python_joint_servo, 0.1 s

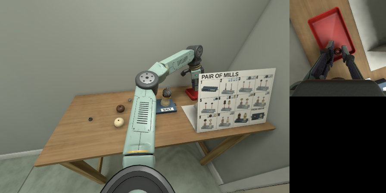R joints 7 104 88 55 64 85 -132, 729 -459 939, -13 -33 -93, -93 36 0, 19. Torso joints 602. Base. Head -9 41. Camera 239 -13 1339, 74 -12 -66, -16 -99 0
arm.servo_j([0.119, 1.808, 1.541, 0.963, 1.120, 1.482, -2.313])
arm.gripper.move(0.019)
torso.move(0.602)
base.move(0.000, 0.000, 0.000)
head.move(-0.160, 0.721)

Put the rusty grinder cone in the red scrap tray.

arm.servo_j([0.115, 1.807, 1.541, 0.968, 1.121, 1.478, -2.314])
arm.gripper.move(0.012)
head.move(-0.159, 0.720)
